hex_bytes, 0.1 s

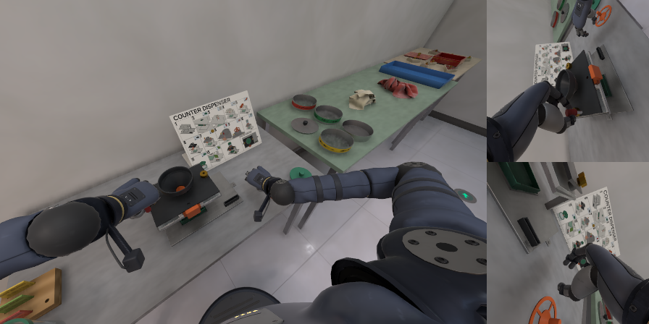R 58 576 416, 17 87 47, -78 -17 61, 38, tips 15 20 124, 24 73 125, 6 73 125, -10 41 66, -21 39 59. L -264 423 229, -40 88 25, -54 -1 -84, 4, tips 15 -33 124, 16 -59 126, 7 -46 63, -10 -43 56, -22 -42 51. Base. Head -21 47. Camera 661, 0 73 68, 100 0 0

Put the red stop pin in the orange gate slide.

8008008008008008009B380080080080080080080080080080080080080080080089A73C7D986C7F68D8FFF800800800800800800800800800800800800800800800800800800800800
